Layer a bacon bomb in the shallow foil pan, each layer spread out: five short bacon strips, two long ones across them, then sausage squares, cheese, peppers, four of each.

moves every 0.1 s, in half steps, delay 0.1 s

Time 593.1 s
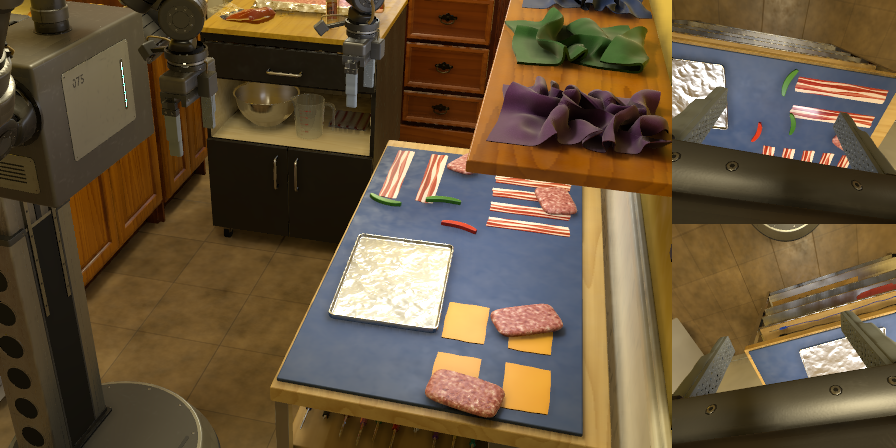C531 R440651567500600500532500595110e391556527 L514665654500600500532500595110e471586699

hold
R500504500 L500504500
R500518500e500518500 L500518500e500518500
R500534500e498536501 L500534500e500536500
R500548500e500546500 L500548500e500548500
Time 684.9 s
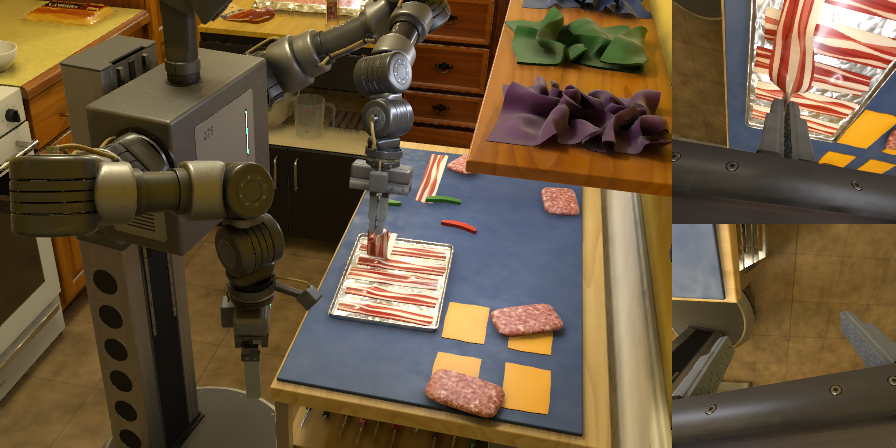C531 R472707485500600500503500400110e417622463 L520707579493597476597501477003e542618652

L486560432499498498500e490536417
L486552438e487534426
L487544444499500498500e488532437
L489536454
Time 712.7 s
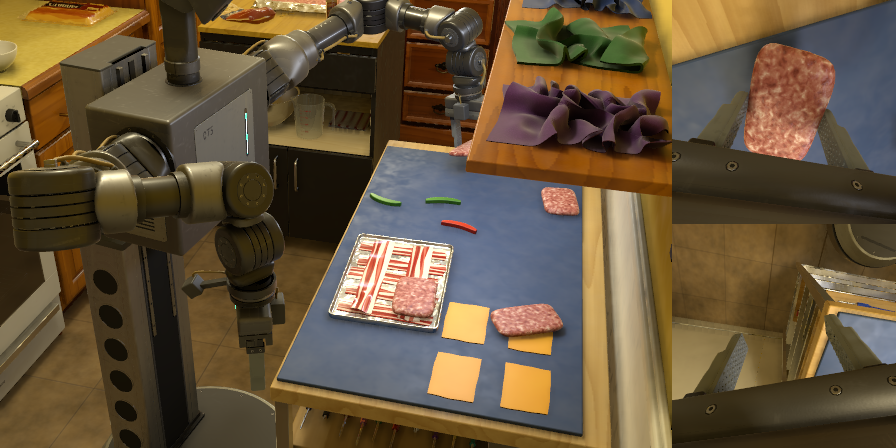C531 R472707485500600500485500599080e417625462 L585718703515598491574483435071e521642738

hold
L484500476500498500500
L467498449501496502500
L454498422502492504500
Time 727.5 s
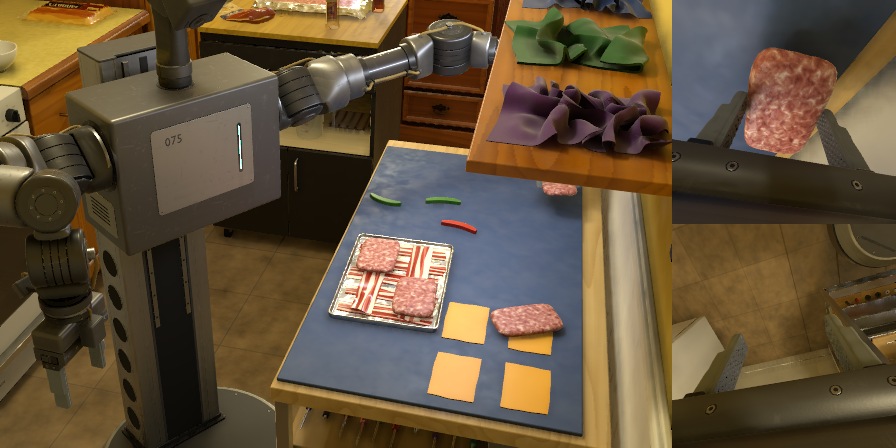C531 R409707475500600499530501595080e350625478 L624719654502593464599494489072e562650689

L411498427498508523500
L408500426508506516500
L407498429516506506500
L408496431519506502500e499486498
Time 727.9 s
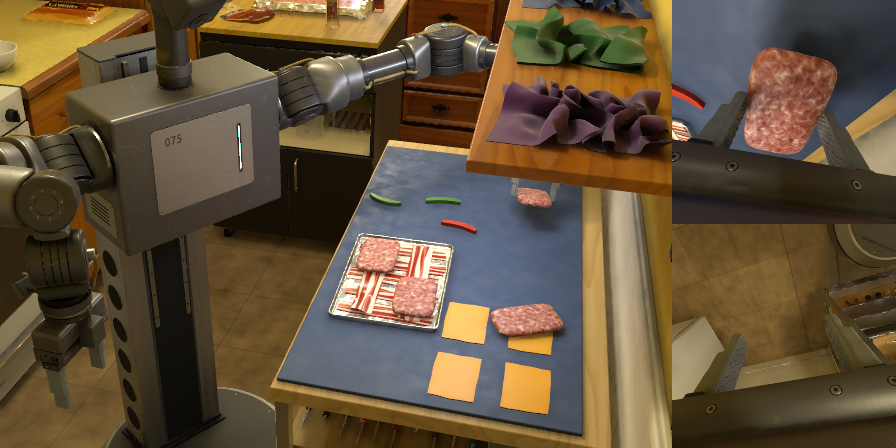C531 R409707474500600500530501595080e350625478 L607719639487593464599508485072e561652691

L410496430516506501500
L408496426510504502500
L405500425506504504500
L407500429504504505500
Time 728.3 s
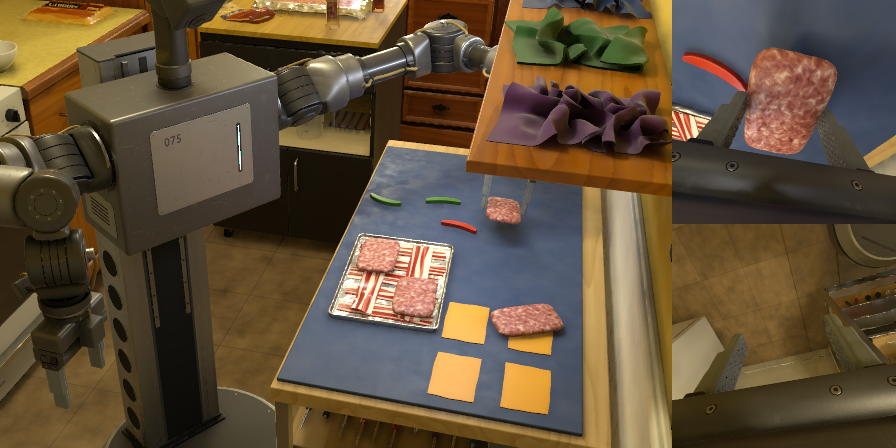C531 R409707474500600500530500595080e350625478 L588718624486596476598510482072e562650690

L407498429504506503500
L408496426502506504500e515468451
L407498424503504505500
L405498425503504505500
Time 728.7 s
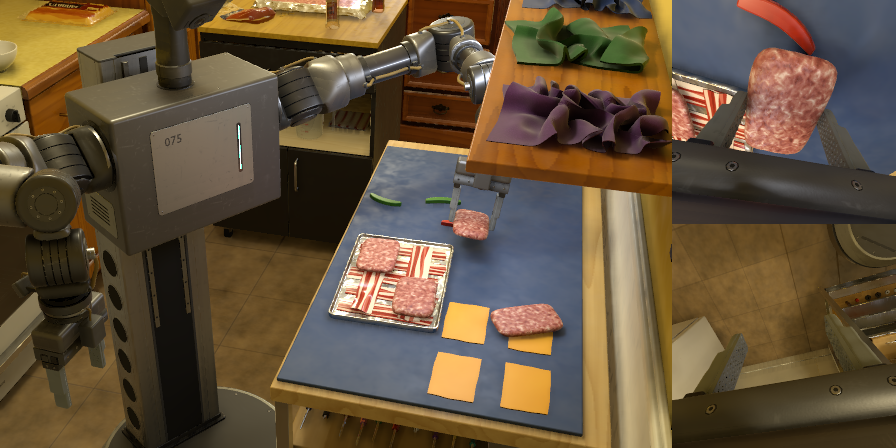C531 R409706475500600499530501595080e350625478 L569718609484596479597512479072e564645682

L407502429504504503500
L416506434502504499500
L437522450499502494500e511484429
L461538470497500488500e507494450
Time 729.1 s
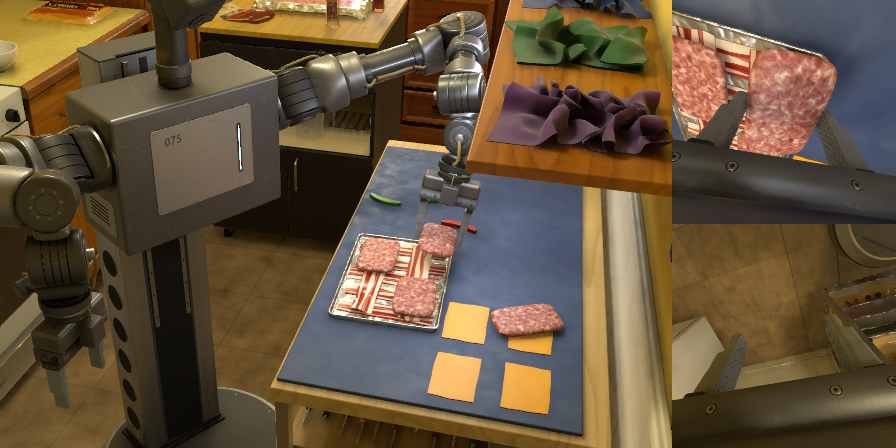C531 R409707474500600499530501595080e350625478 L551718594483597482596513477072e568639667

L481540487494498483500
L494532496494498483510
L498516501497498488508
L500506500
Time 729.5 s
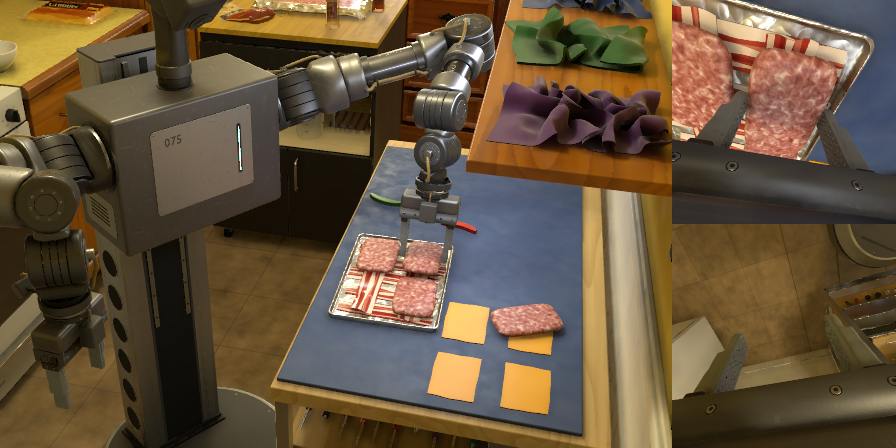C531 R409707474500600500530500595080e350625478 L545726590494598479597502478072e570639659

hold
hold
hold
hold
hold
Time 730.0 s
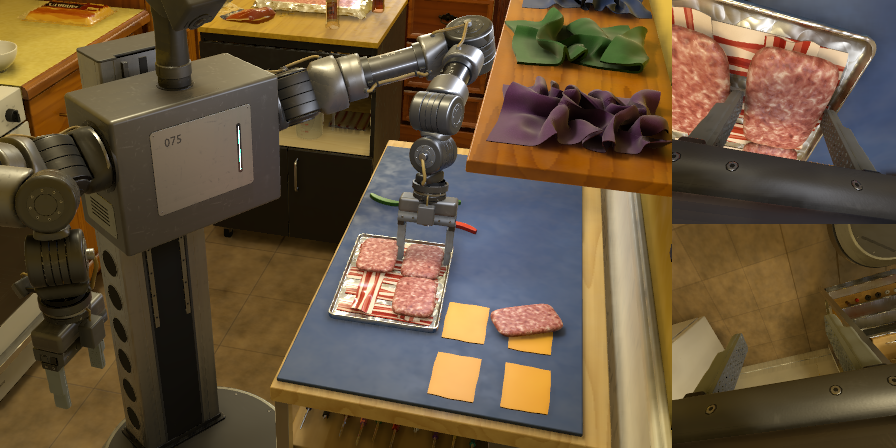C531 R409707474500600499530500595080e350625478 L545727590496598479598500478080e570639658

L500478500
L500456500
L498448501
L499456503
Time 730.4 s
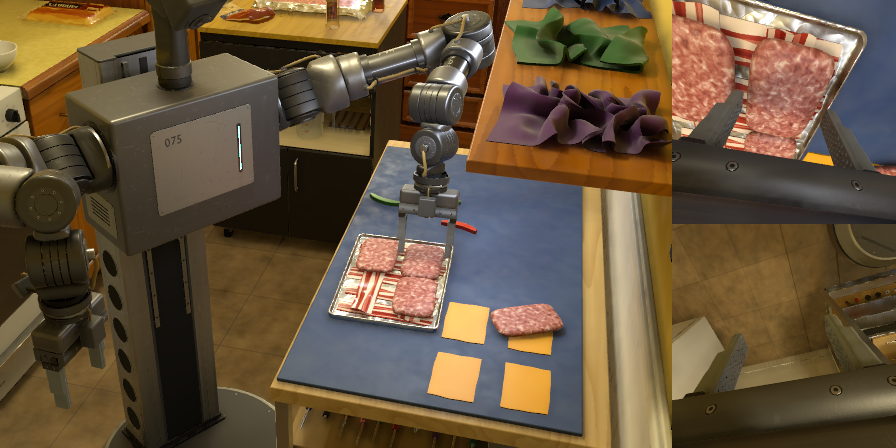C531 R409707474500600500530500595080e350625478 L545721590496598479598500478080e569637660

L500474500
L500492500
hold
L500500500
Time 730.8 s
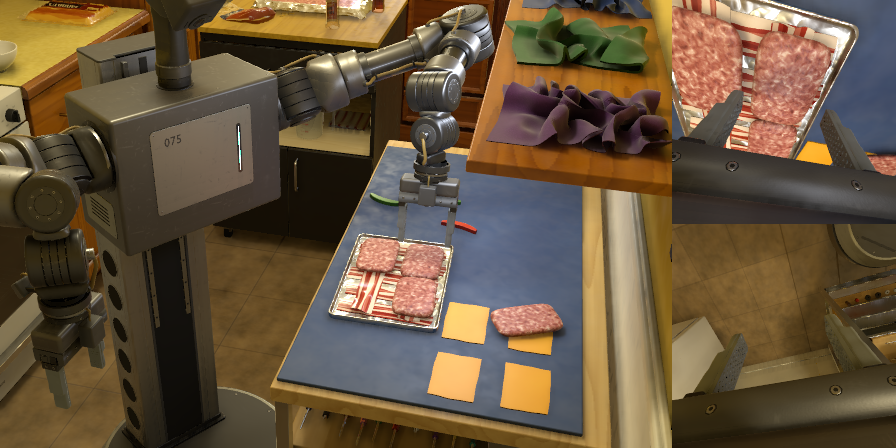C531 R409707474500600500530500595080e350625478 L545716590496598479598500478080e568634661

hold
B500500506
B500500517
B500500530
R503498501 L502500504 B500500541
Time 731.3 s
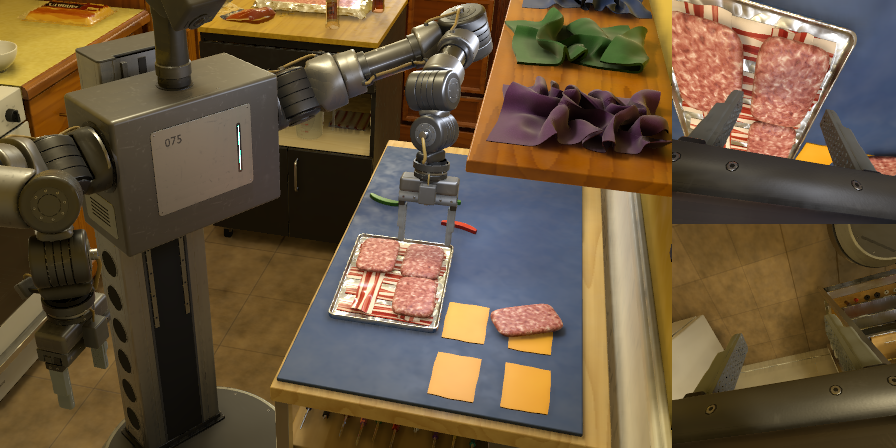C531 R412707474500600500528500596080e352625477 L545716592496598479598500480080e567634664

R504498503 B500500551
R503500501 L502500504 B500500560
R503500501 B500500567
B500500573
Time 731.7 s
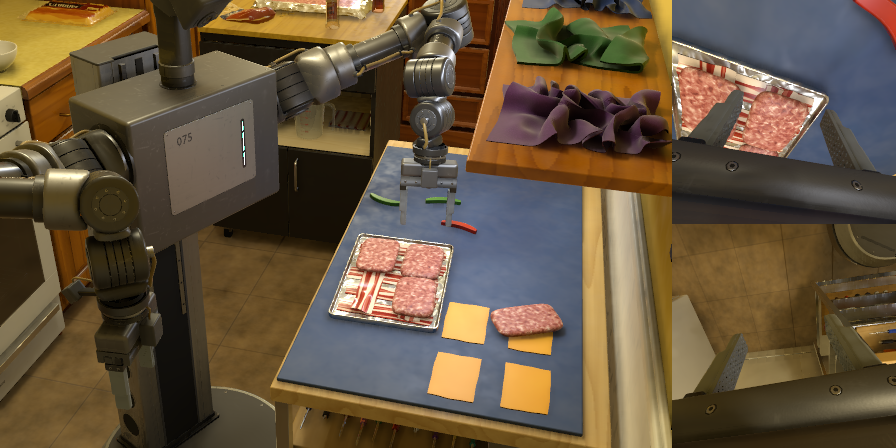C531 R433707475500600500514500599080e373625468 L548716611499598478600500494080e558634685

B500500578
B500500580
L499500503 B500500579
B500500578
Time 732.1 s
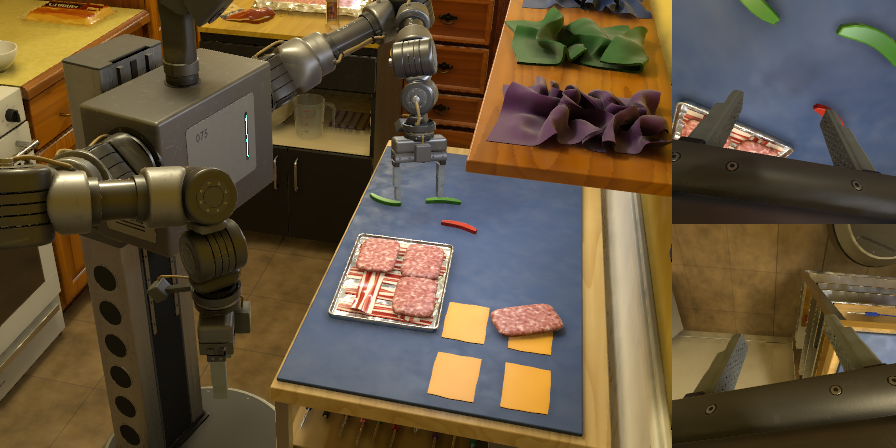C531 R464707482500600500491500600080e407625462 L546716640504598479599500517080e539634714

B500500575
B500500570
B500500561
L499498498 B500500554
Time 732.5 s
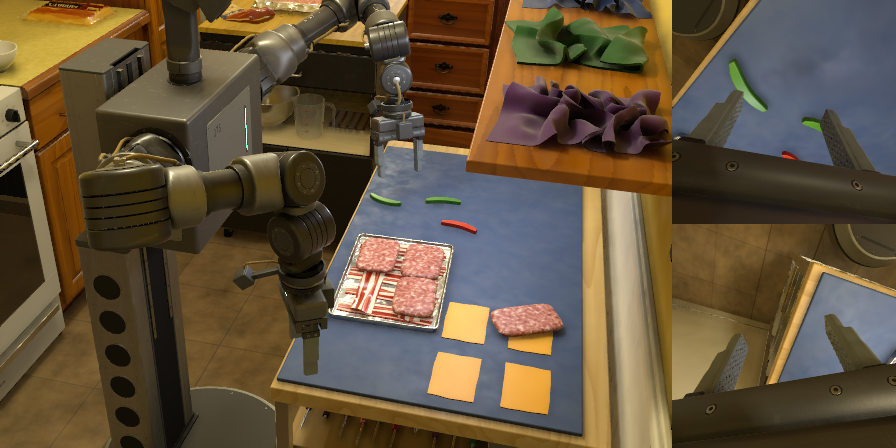C531 R492707495500600500470500595080e441625463 L537716668508598480593500538080e515634739

B500500544
R499500498 L501500497 B500500532
L501500497 B500500519
R498500496 B500500508
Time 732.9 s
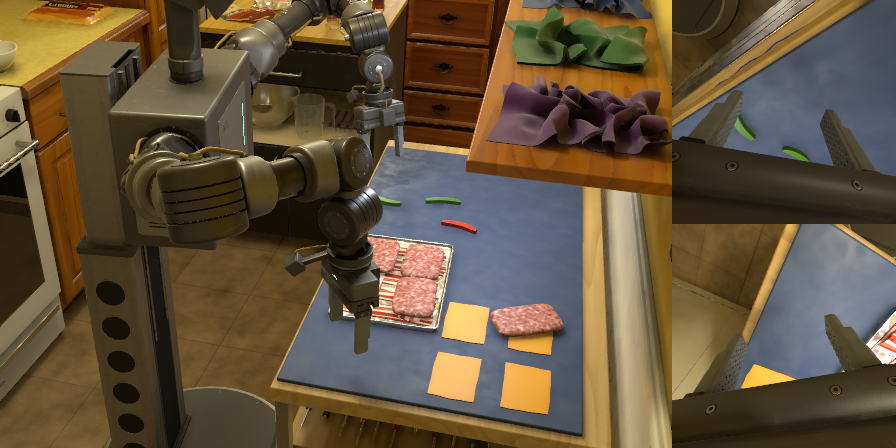C531 R508706506500600499457501590080e462625468 L529716683511598481587500550080e497634751

R496500497 L500498496
hold
hold
R500500500
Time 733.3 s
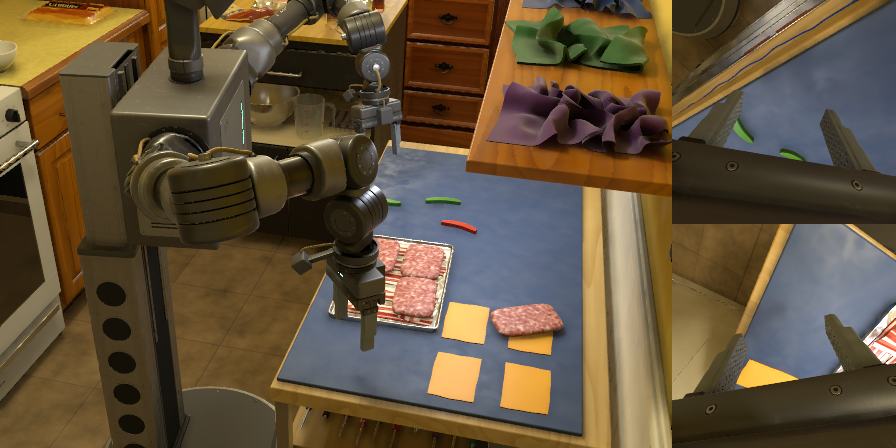C531 R509707507500600500456500590080e463625468 L528716684511598482586500551080e496634751

hold
hold
L500500500
hold
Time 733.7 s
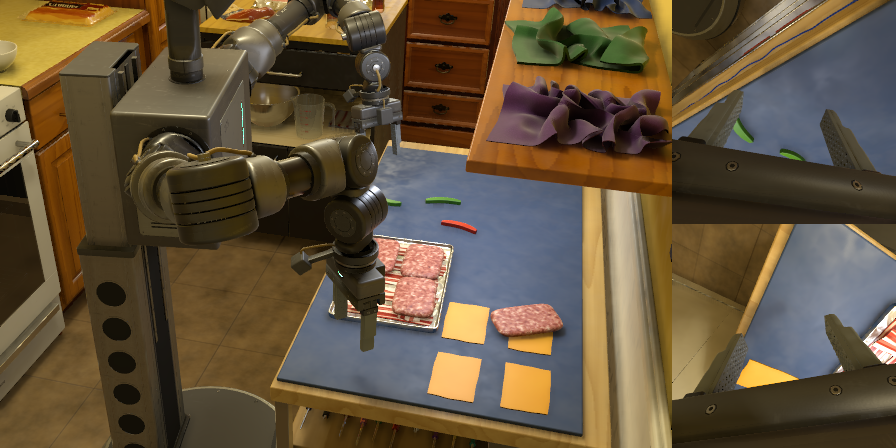C531 R509707507500600500456501590080e463625468 L528716684511598482586500551080e496634751

hold
R523504511500502500507 L501494515504516498500
R546508523 L499486527506534495500
R571512533501506497500 L499486531510552493500
R586512541502508495500 L500490529513564494500
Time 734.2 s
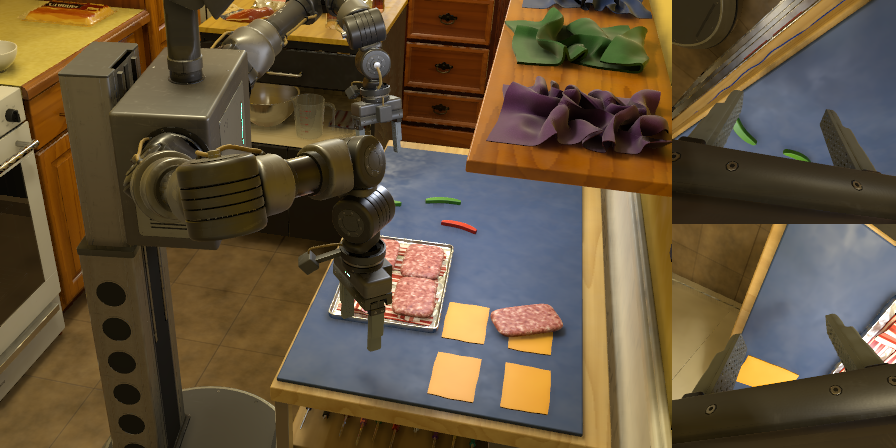C531 R513707509500600500457500590087e468625471 L528715687511598482591497541080e494634753

R594514544501510493500 L499490522513570494500
R594516544501512493500e575494556 L501490517512572492500e496486497
R594516544501512493500 L500492518513572494500
R594514544501512493500 L500492518513572494500
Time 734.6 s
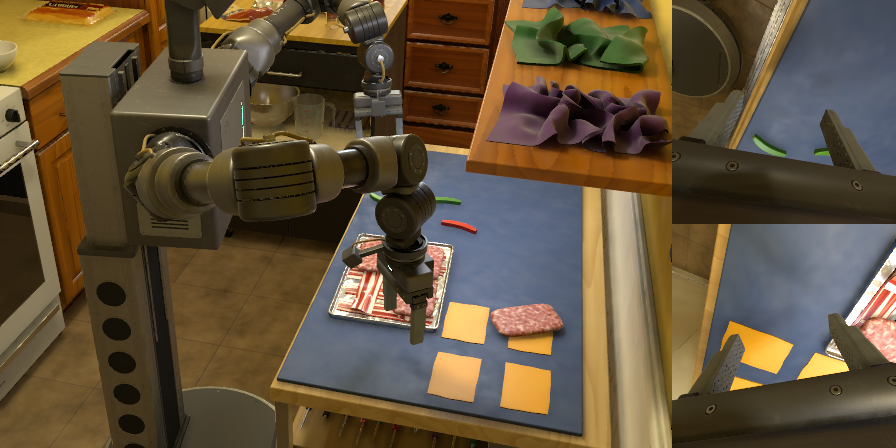C531 R532711518504600500464501593087e483624481 L528713692508599486599491493080e492633753

R594514544502512495500 L499492516511572495500
R594514544502510495500 L499492516512572497500
R594514544503510492500e559514565 L500492518510572498500e499488494
R596514544503512492500e556516568 L500492518511572499500
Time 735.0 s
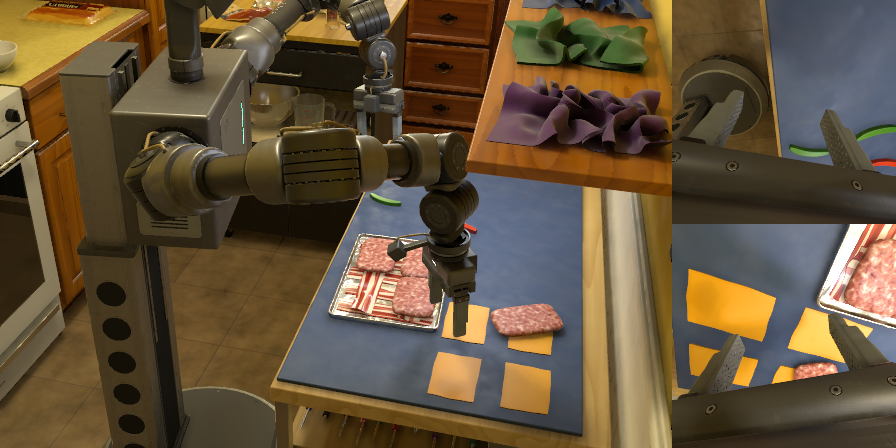C531 R551714527507600501471501596087e498626493 L528711695505599491582491443080e492631753

R596514544503512492500e556520573 L498490519509574500500
R594514544502510495500 L500492518509572500500
R594516544501510493500 L499492521507572501500e495478494
R588514542501510493500 L499490522507570501500e491474495
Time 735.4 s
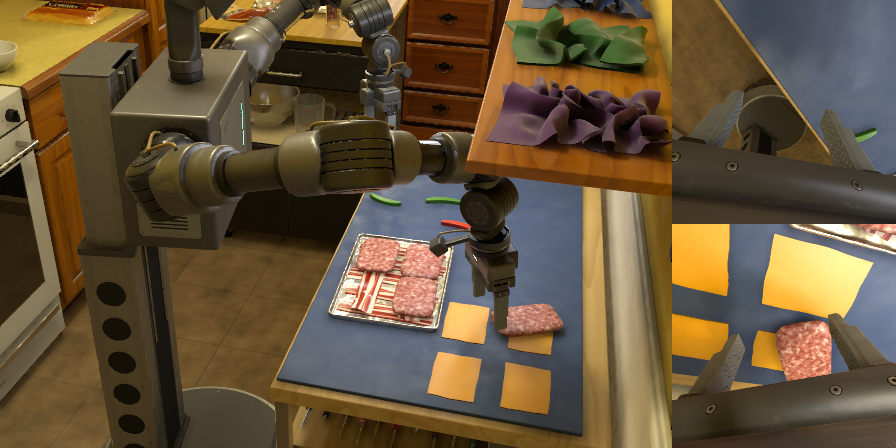C531 R571717536511599502479500598087e509630509 L527709699502600496542495409080e492629752

R573510532502508495500 L499486527504556500500e487484500
R554506525 L498484529504542500500e486496507
R528502513 L498490519503522501500
L499496507
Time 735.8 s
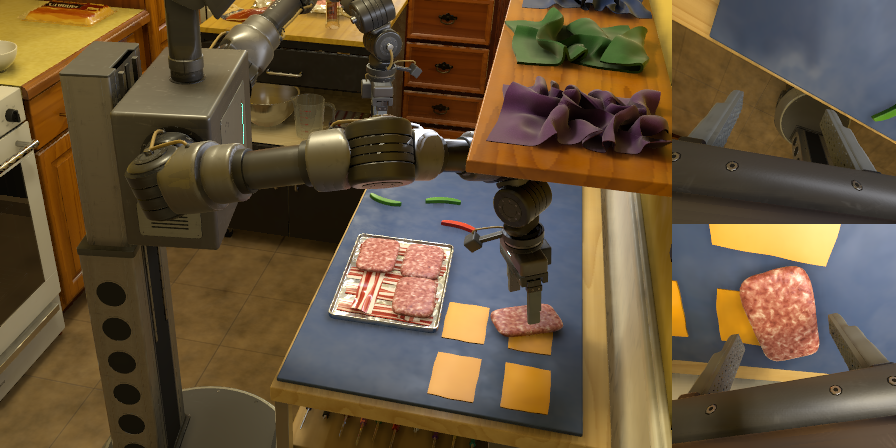C531 R586719544514599503484500599087e518636524 L527707705500600499502499400080e490626752

R501500497
hold
hold
hold
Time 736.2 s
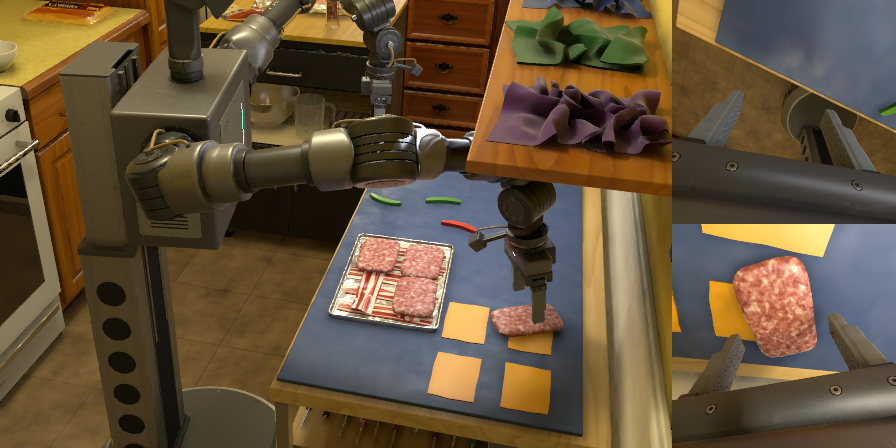C531 R587720544515599502484500599087e518637526 L527706705500600500499500400080e489626752

R500518500
R498536496
R497546495
R497542495
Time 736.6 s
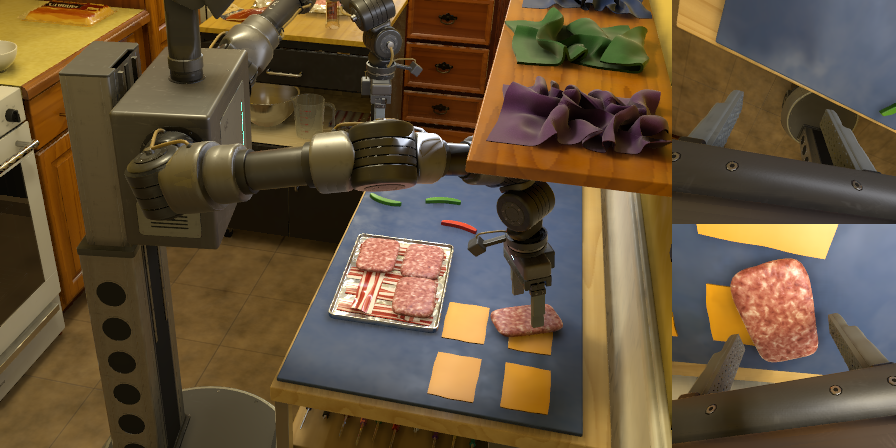C531 R587723544515599502484500599087e519639525 L527706706500600500499500400080e489626752

R498526496
hold
hold
R500500500499502498496
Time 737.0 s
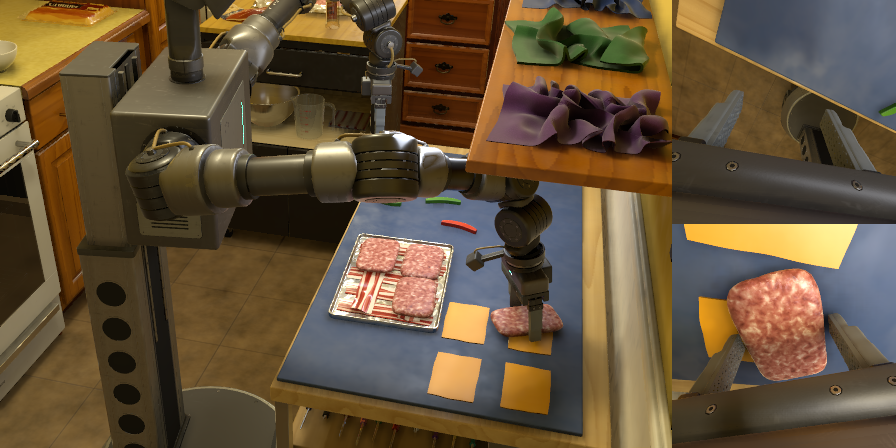C531 R587729544515599502484500599087e519642524 L527706706500600500499500400080e489626752

hold
R500500500500500500496
hold
R500498500500500500496
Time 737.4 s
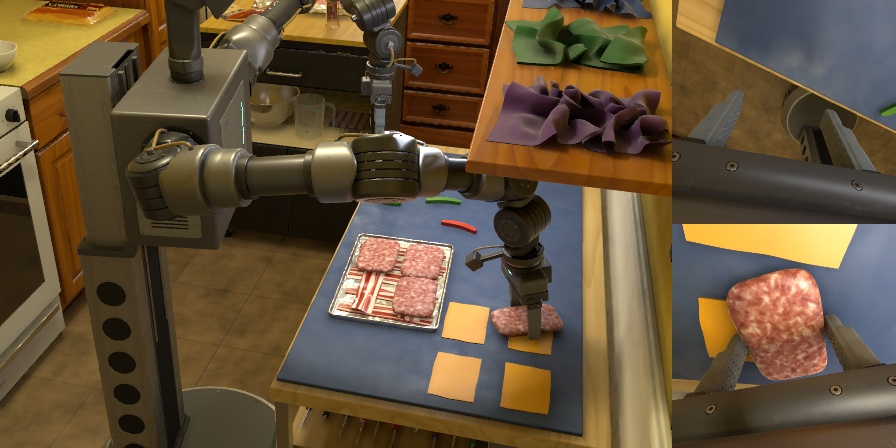C531 R587729543515599502485500599080e519642524 L527706706500600500499500400080e489626752

hold
R500498500500500500496
R500494500
R500488500500500500496
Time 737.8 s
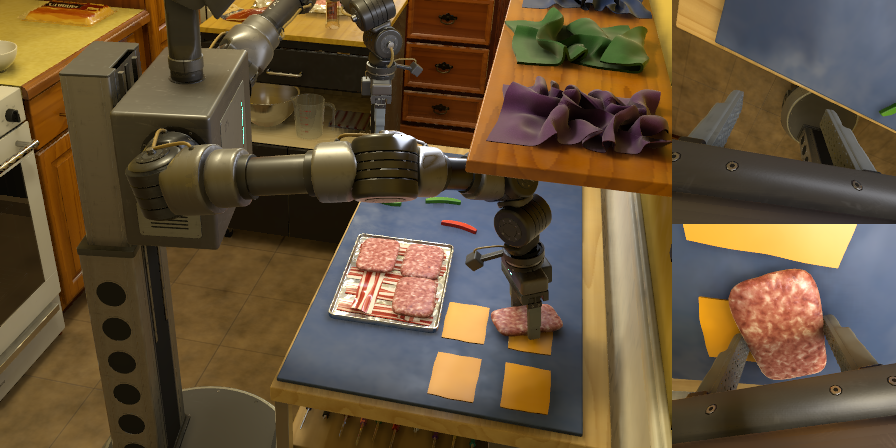C531 R587729544515599502485500599076e519642524 L527706706500600500499500400080e489626752

R500476500
R500464500500500500496
R498454501
R498456501500500500506
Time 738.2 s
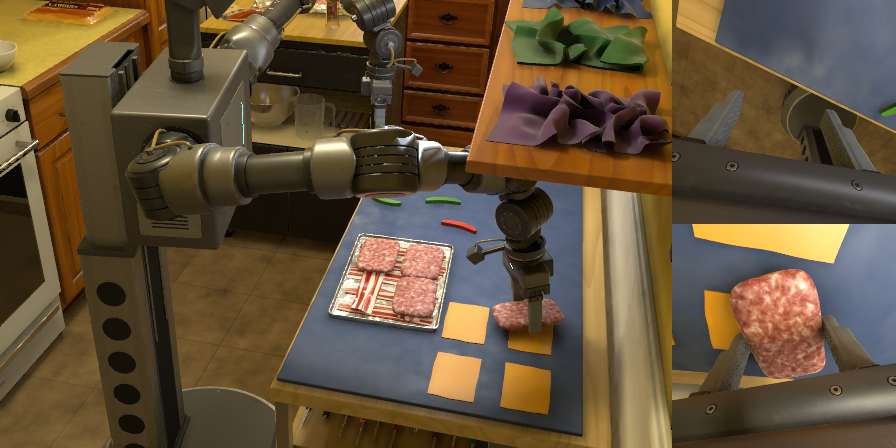C531 R587724543515599502485500599074e519640524 L527706706500600500499500400080e489626752

R500472500
R500490500
hold
R500500500500500500506
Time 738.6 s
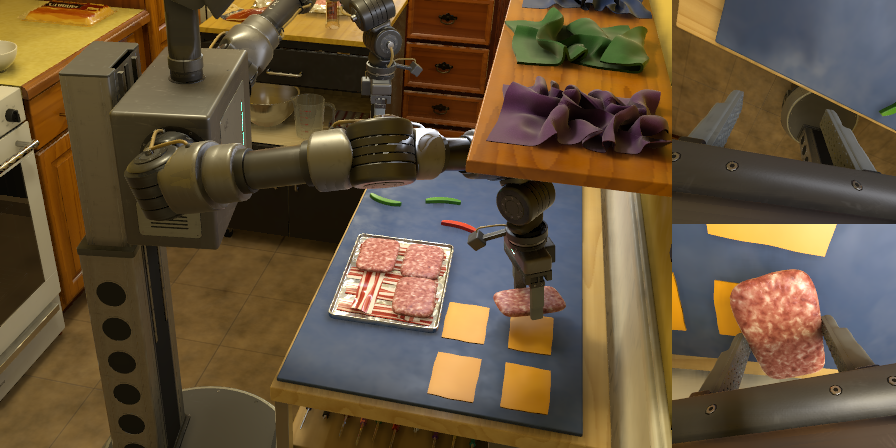C531 R587718544515599502485500599073e518636525 L527706706500600500499500400080e489626752

R494500501500498500500
R472498506500494500500
R447498514500486500500e478472457
R420498522499468503500
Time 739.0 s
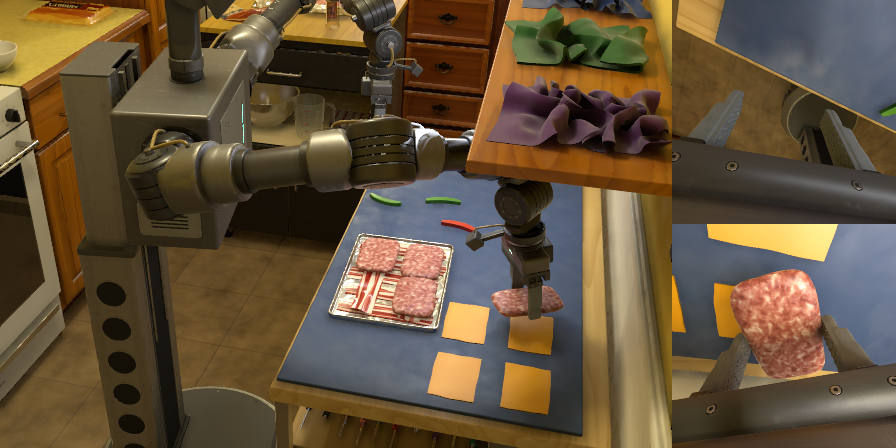C531 R585719544515599502483500599072e517636523 L527706706500600500499500400080e489626752

R401498529500452504500
R393496530500444504500
R391498531499442503500
R393498530499442503500e468476460
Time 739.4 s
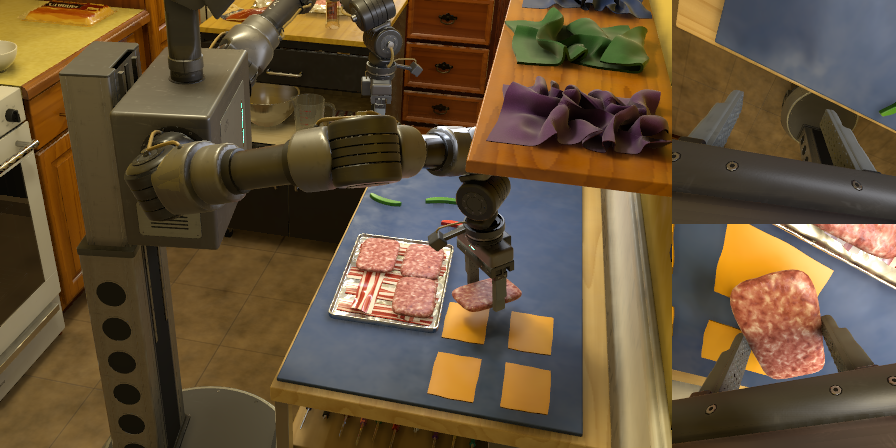C531 R566718550512599505455501589072e510629511 L527706706500600500499500400080e489626752

R391498531501442502500e469476468
R391498531501442502500e473480471
R391498531503442501500e476486473
R391498531503442501500e479486479
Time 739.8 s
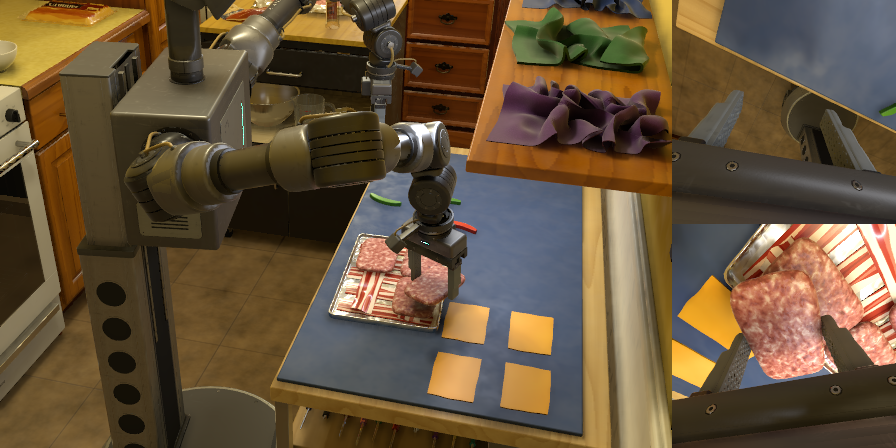C531 R544718556509599509423501563072e504625503 L527706706500600500499500400080e489626752

R393502530503444501500e484490485
R407512528503454501500e495500494
R422526523503466501500e506512499
R451540514503482501500e515526504
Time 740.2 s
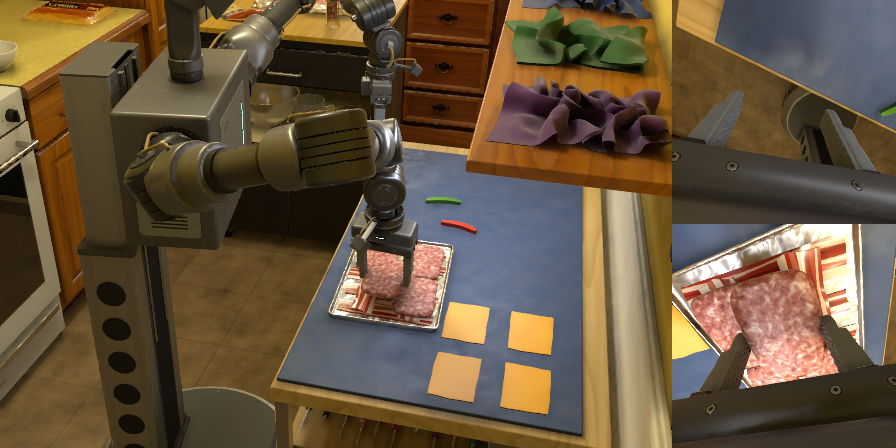C531 R522719562505599514405501530072e501623500 L527706706500600500499500400080e489626752

R480546505500494500510
R496532500500498500508
hold
hold
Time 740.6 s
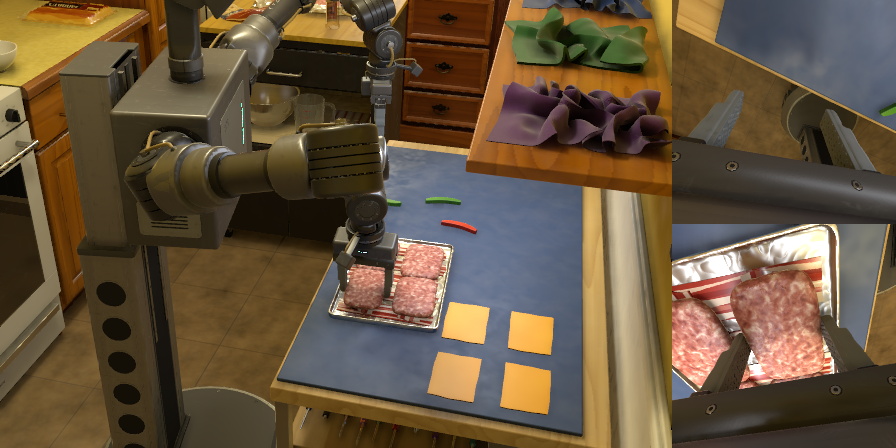C531 R516727564504599514402500522078e504628501 L527706706500600500499500400080e489626752

hold
hold
hold
R500472500500500500460
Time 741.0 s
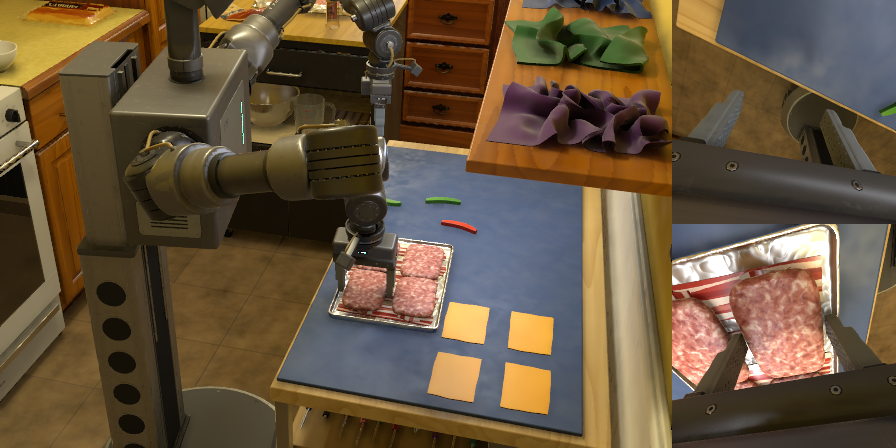C531 R516727564504599515402501522080e504628500 L527706706500600500499500400080e489626752

R505446497500498500460
R521440484496488497460
R542454463495474494460
R567476444493456490500e476486482
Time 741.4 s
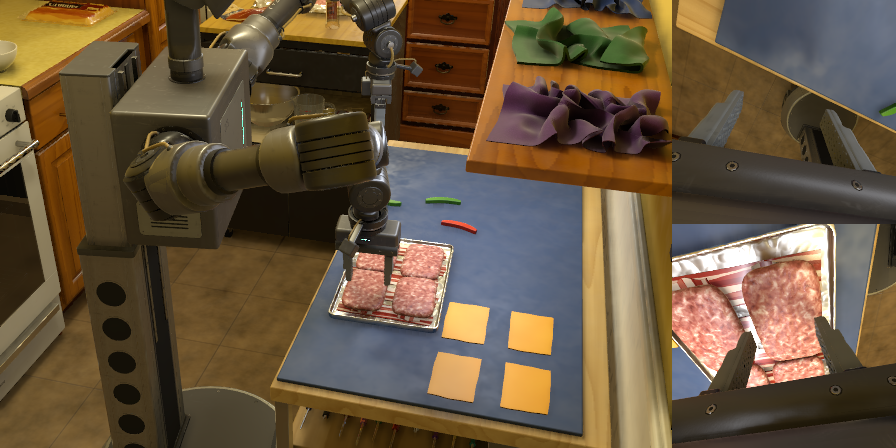C531 R518718562504599514402501518054e500623499 L527706706500600500499500400080e489626752

R582498430490444487500
R587506426488440488500
R589508425485438487500
R587508426485438487500
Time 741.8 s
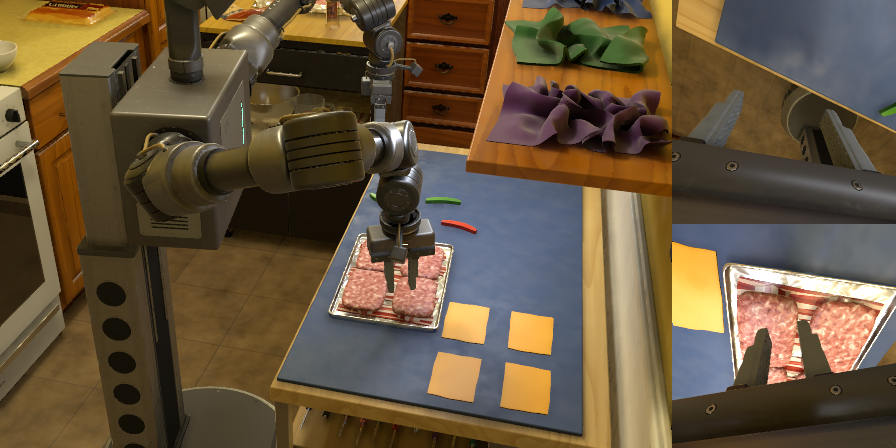C531 R534716549507599510402509481028e497622495 L527706706500600500499500400080e489626752

R589508427485438487500e510520498
R591506426484438490500e515528499
R590508424482440491500e521534503
R589508425482438491500e523536507
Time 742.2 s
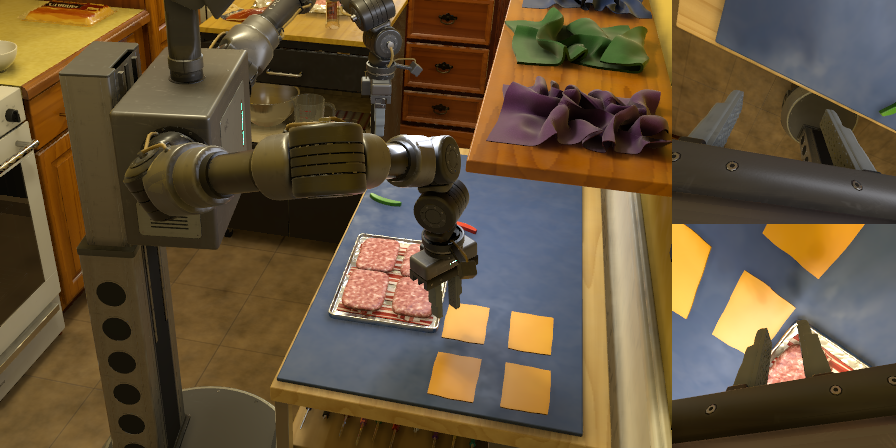C531 R552717534512599504421512440028e499626495 L527706706500600500499500400080e489626752

R588508428481438491500e525530515
R589508425481438491500e528528522
R586508429481442493500e532532527
R572508442485460496500e531536528
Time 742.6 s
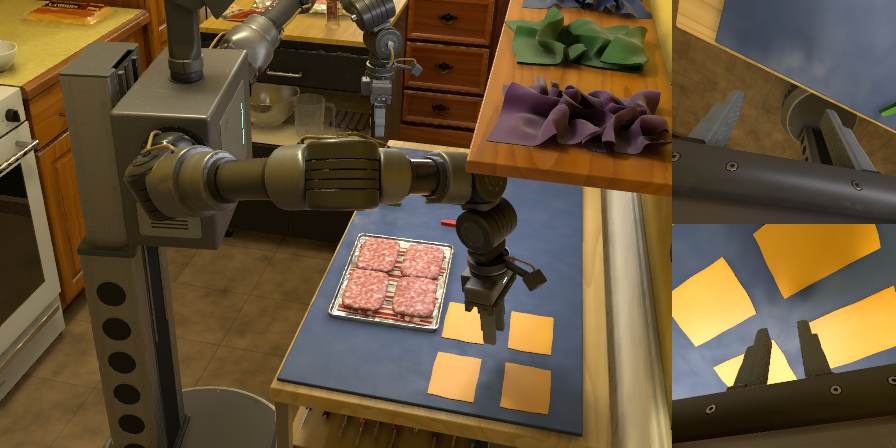C531 R570718518517599498455506411028e504632498 L527706706500600500499500400080e489626752

R555506457490476498500
R531504477
hold
R499500498499500498500
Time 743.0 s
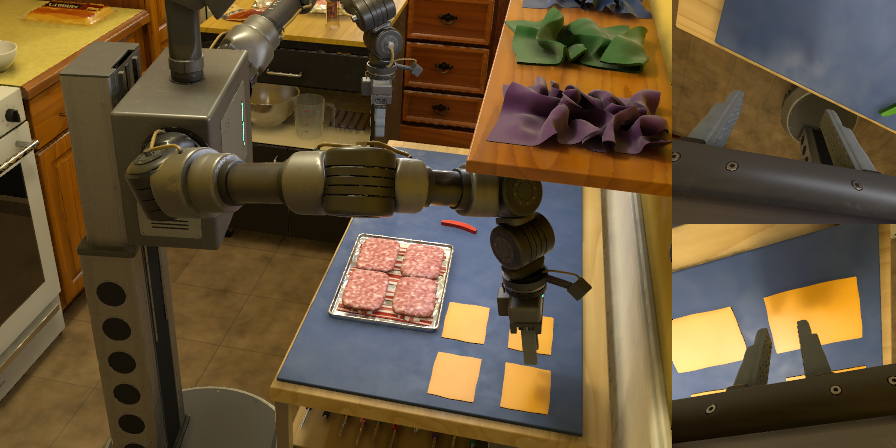C531 R582719509519598495475500403028e509637503 L527706706500600500499500400080e489626752

hold
R500504500
R502520499
R502536499
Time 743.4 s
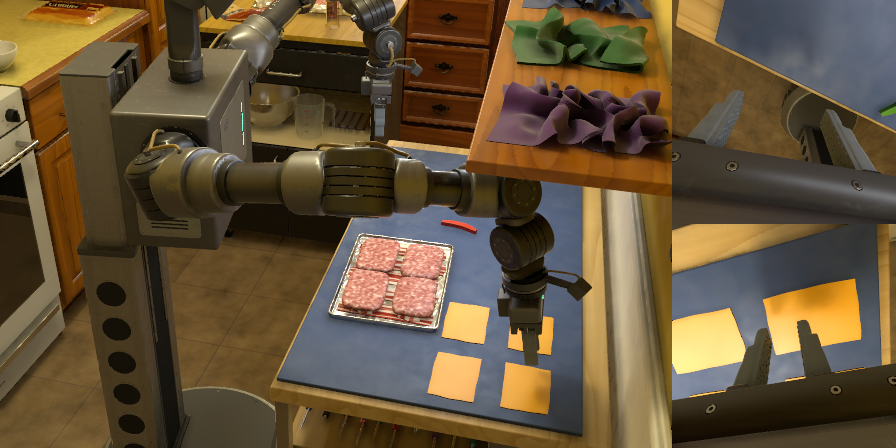C531 R582720509519598495475500403028e509637503 L527706706500600500499500400080e489626752

R501544497499500498500
R500540496
R501528497
R500514500
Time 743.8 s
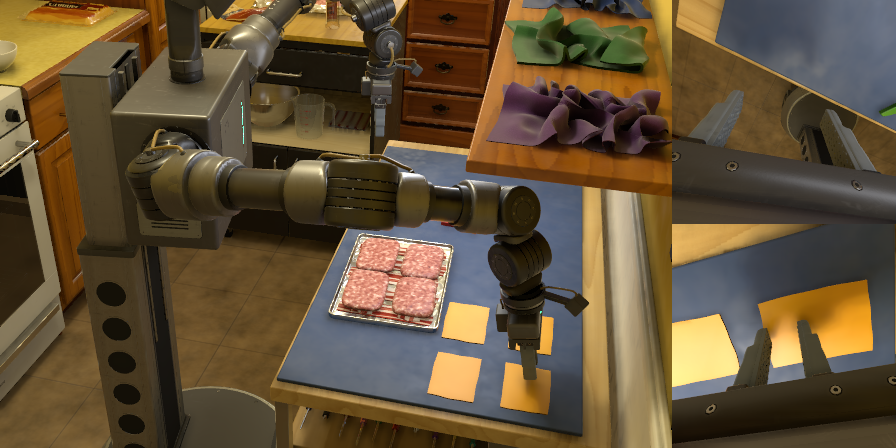C531 R582728508520598495475500403028e510642502 L527706706500600500499500400080e489626752

hold
hold
R500506500501500502490
R500506500501500502490
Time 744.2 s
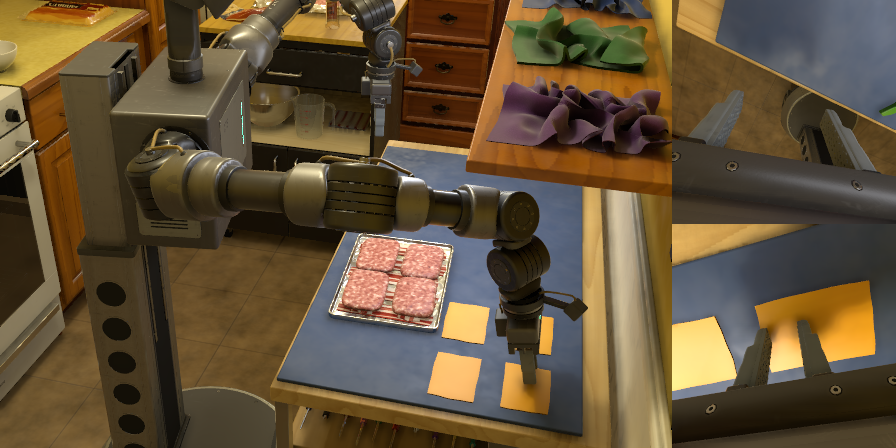C531 R582729508520598494475500403028e510643502 L527706706500600500499500400080e489626752

R500506500500500500490
R500506500500500500491
R500506500500500500491
R500506500501500502491
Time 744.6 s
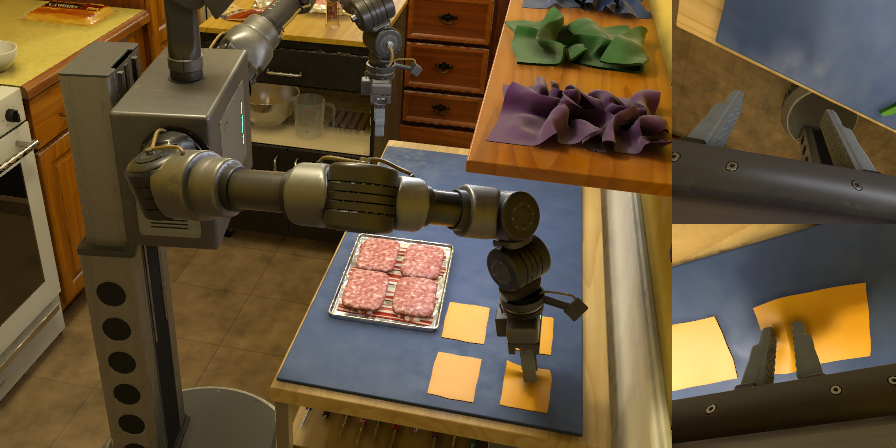C531 R582729508520598495475500403018e510643502 L527706706500600500499500400080e489626752

R500506500501500502496
hold
R500502500
R499484498501500497500
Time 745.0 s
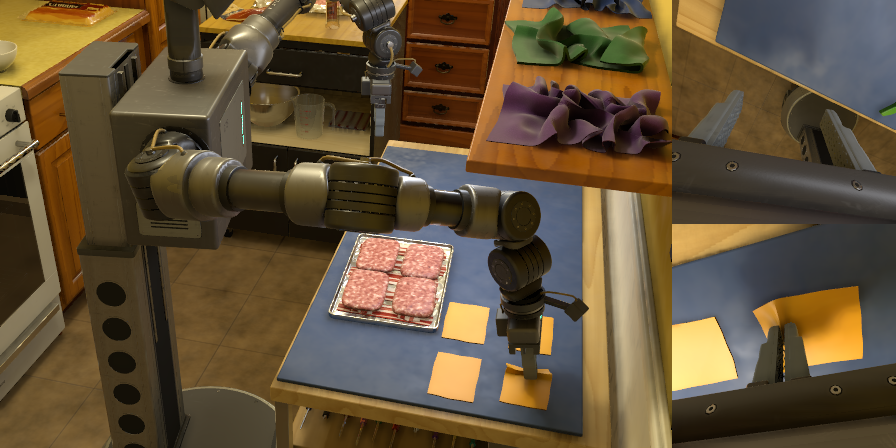C531 R582729508520598495475500403004e510643502 L527706706500600500499500400080e489626752

R498460496503500492500
R499446498504498480500
R499444503504498471500
R500450509506498466500
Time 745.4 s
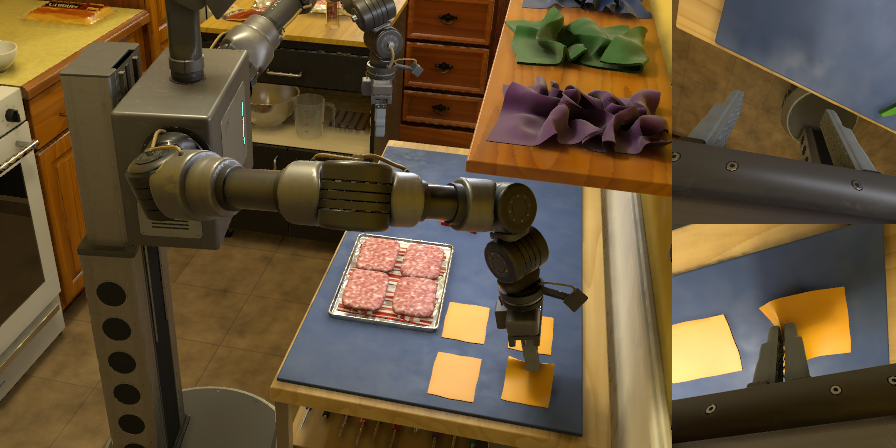C531 R583722508526596496475503403004e506640497 L528706706500600500499500400080e489626752

R502454514508498465500
R505456520509498467500
R506456522508498470500e456496459
R506456522506498475500e471490476
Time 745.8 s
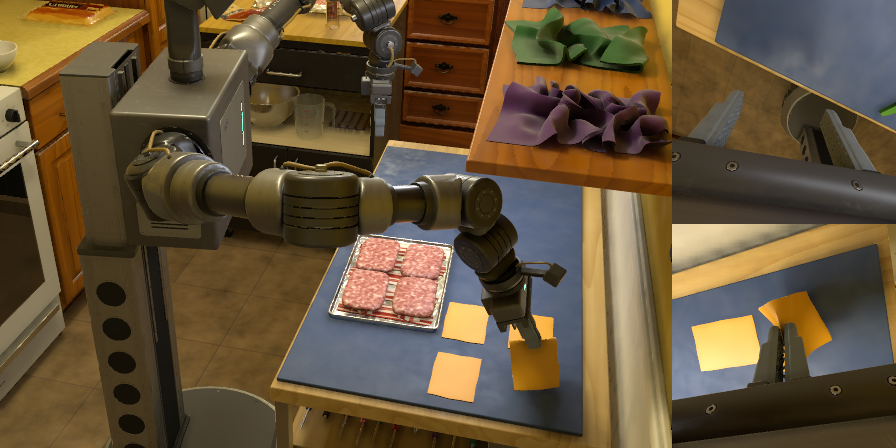C531 R583712510548587501478513403004e495638484 L527706705500600500499500400080e489626752

R505460520503500483500
R503476512
hold
R501500502
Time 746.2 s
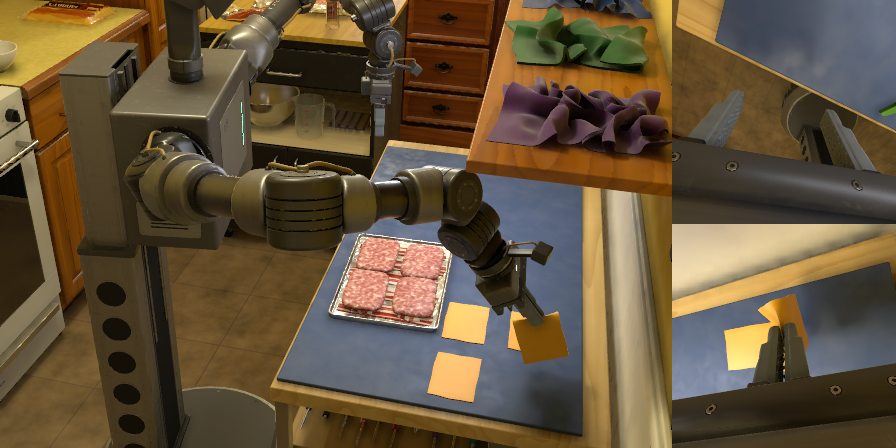C531 R584705514559580504481519404004e491636481 L527706706500600500499500400080e489626752

hold
hold
hold
hold
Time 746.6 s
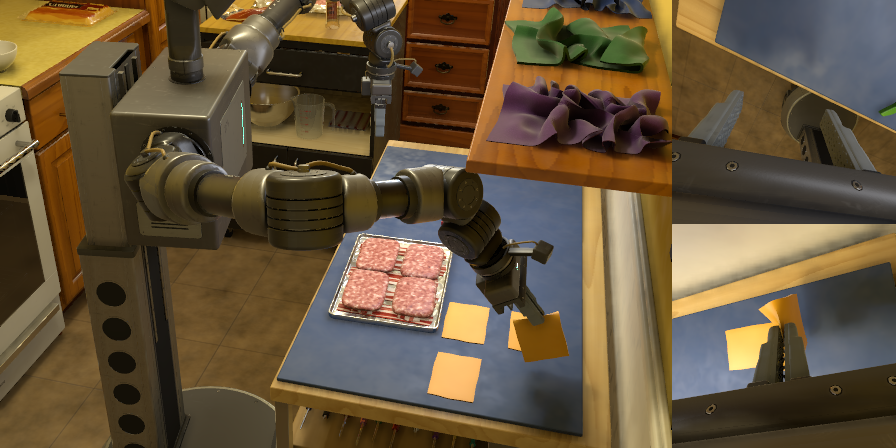C531 R584705514559580504481519404004e491636481 L527706706500600500499500400080e489626752

hold
hold
hold
hold
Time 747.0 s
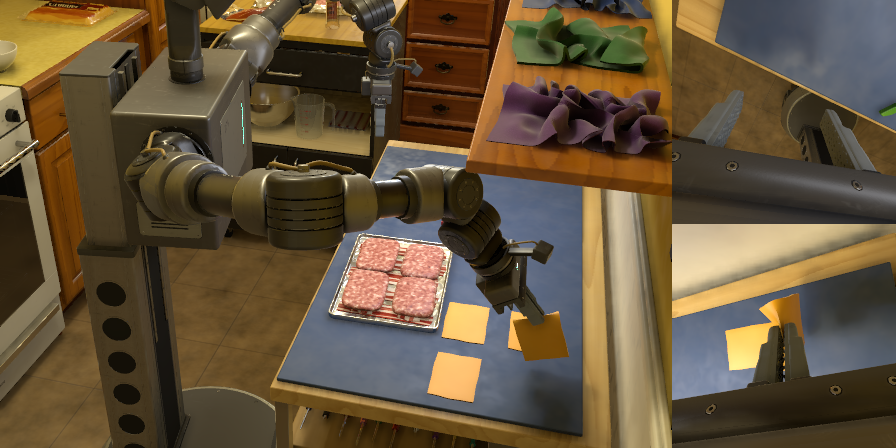C531 R584705514559580504481519404004e491636481 L527706706500600500499500400080e489626752

hold
hold
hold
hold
